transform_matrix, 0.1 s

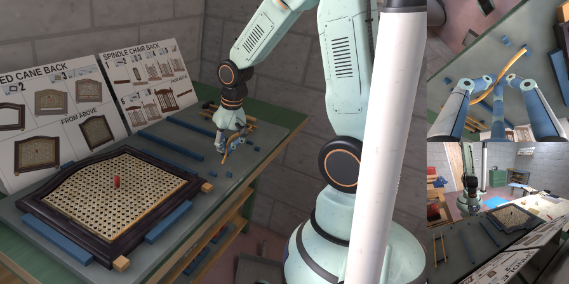R 316 -129 84, 4 -11 -99, 92 40 -1, 4, tips 0 -11 147, 7 6 145, -8 6 145. Base. Camera -36 680 586, 38 -79 -48, -87 -48 10
matrix: -0.397 0.917 0.042 0.316 0.910 0.399 -0.111 -0.129 -0.119 -0.005 -0.993 0.084; gripper: 0.004; thumb: 0.000 -0.011 0.147; index: 0.007 0.006 0.145; middle: -0.008 0.006 0.145
base: 0.000 0.000 0.000

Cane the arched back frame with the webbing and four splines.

gripper: 0.000; thumb: 0.000 -0.002 0.143; index: 0.005 -0.001 0.142; middle: -0.006 -0.001 0.143
